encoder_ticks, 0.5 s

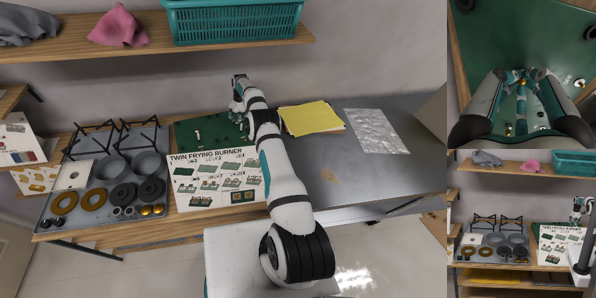R joints 1 79 31 0 69 -147, 808 -17 92, 0 0 -100, -83 56 0, 12, tips 0 -14 147, 13 -5 147, 8 11 146, -8 11 146, -13 -3 146. Torso joints 839. Base. Camera 18 176 896, 59 -8 -81, -14 -99 0
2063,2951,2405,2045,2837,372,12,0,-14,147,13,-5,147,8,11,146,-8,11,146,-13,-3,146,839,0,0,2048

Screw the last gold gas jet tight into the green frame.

2062,2951,2402,2047,2841,1061,1,0,-1,139,-5,2,135,-1,-2,136,2,-3,136,4,0,136,839,0,0,2048
